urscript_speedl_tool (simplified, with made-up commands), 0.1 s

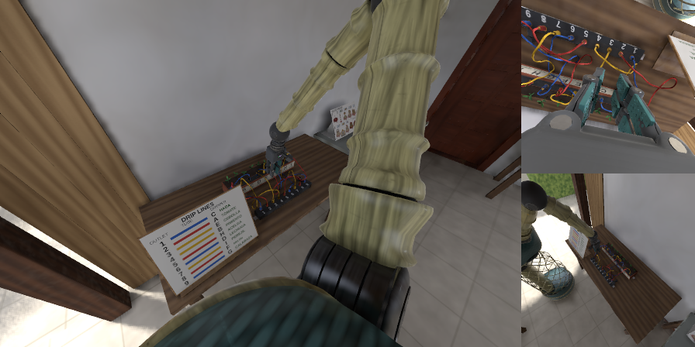R 62 579 674, -7 99 8, -79 -1 -61, 24. Base. Head -45 42. Camera 858, 0 67 75, 100 0 0

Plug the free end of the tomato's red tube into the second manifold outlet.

speedl(in_tool([-0.009, -0.008, -0.011, 0.02, 0.03, 0.00]), a=5)
rq_move(199)
set_base([0.000, 0.000, 0.00])
set_head([0.00, 0.00])
